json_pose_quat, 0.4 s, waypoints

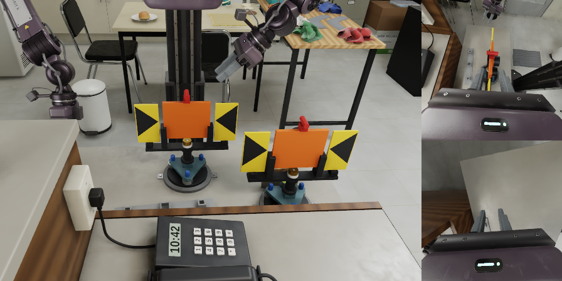R 379 -341 172, 34 0 -94, -94 0 -34, 28. L 336 98 375, -2 -71 -71, -100 0 2, 34. Base. Camera 1193 -2 764, -81 7 -58, 7 100 3
{"right": {"position": [0.379, -0.341, 0.172], "rotation": [0.122, -0.695, 0.698, -0.123], "gripper": 0.028}, "left": {"position": [0.336, 0.098, 0.375], "rotation": [0.278, 0.655, -0.652, 0.262], "gripper": 0.034}, "base": [0.000, 0.000, 0.000]}

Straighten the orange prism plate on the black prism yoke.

{"done": true}
